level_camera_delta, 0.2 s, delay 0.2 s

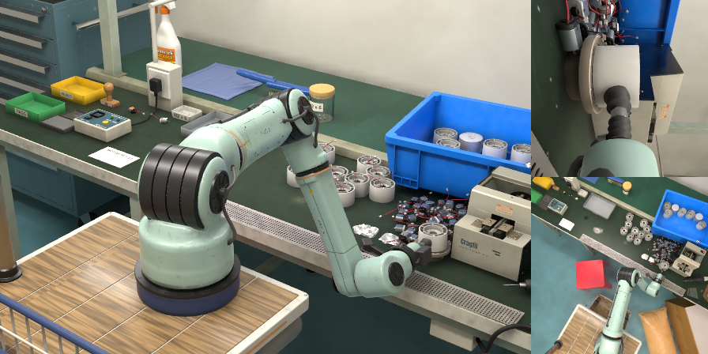R 350 973 1593, 61 8 79, -12 -97 19, 0. Camera 1774, 0 45 89, 100 0 0

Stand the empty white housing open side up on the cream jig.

R501503501500500500540
